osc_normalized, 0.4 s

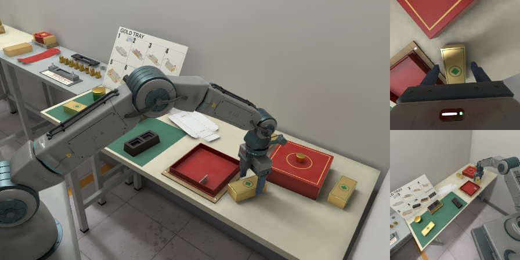R 710 0 40, 0 0 -100, 4 -100 0, 78. Base. Camera 195 -648 777, 36 75 -56, 91 -41 3

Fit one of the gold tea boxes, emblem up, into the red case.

[0.002, 0.001, -0.005, 0.000, 0.000, 0.000, 0.15, 0.000, 0.000, 0.000]
